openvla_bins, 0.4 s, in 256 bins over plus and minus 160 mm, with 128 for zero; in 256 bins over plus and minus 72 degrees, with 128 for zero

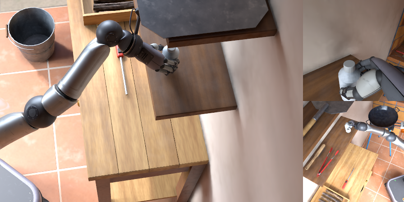R 52 -126 1404, 55 -9 83, 59 75 -31, 40, tips 13 12 104, 18 64 105, 3 64 105, -10 61 102. Camera 1789, 6 -42 -91

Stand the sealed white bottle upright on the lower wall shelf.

127 133 137 128 128 128 78 128 128 128 128 128 128 128 128 128 128 128 128
